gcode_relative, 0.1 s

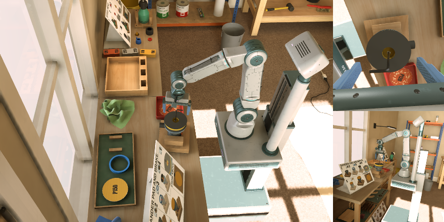R 423 6 244, 0 0 -100, 98 -18 0, 110. Base. Camera 578 1077 1530, -6 -64 -77, -100 7 2

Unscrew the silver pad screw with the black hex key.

G91 G1 X-0.1 Y-0.6 Z0.6 A0.1 B-0.1 C-5.6 S110.0
